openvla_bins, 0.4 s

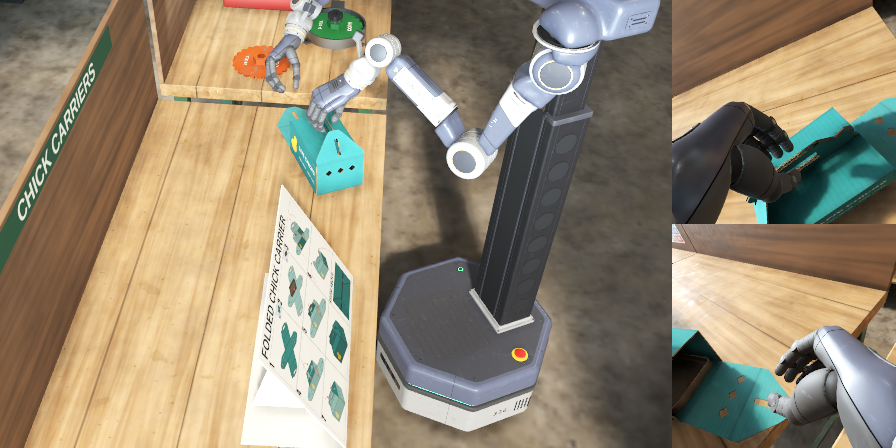R -126 -370 2178, 27 96 0, -93 26 -28, 20, tips 14 29 125, 21 65 125, 4 65 125, -13 65 122, -28 67 109. L -22 -251 1952, -6 61 79, 97 -15 19, 21, tips 15 -29 125, 21 -64 125, 4 -65 125, -12 -65 121, -27 -67 109. Base. Camera 2199, 3 -71 -70

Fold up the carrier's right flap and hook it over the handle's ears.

124 136 153 123 128 129 54 128 128 128 128 128 128 128 128 128 128 128 128 128 128 128 128 130 132 127 130 129 56 128 128 128 128 128 128 128 128 128 128 128 128 128 128 128 128 128 128
